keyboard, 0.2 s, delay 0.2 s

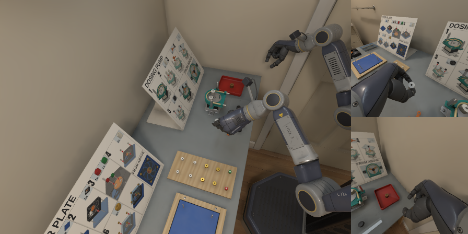R 366 647 746, -41 91 -9, -21 0 98, 15, tips 15 26 124, 15 68 126, 6 43 74, -10 40 66, -21 39 60. L 107 701 478, -34 81 47, 81 0 59, 5, tips 15 -33 124, 16 -62 125, 7 -45 63, -10 -43 56, -22 -42 51. Base. Camera 1635, -8 81 59, 100 9 0

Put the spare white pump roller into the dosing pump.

R> x1 L> d10 r4 w47 e3 x5
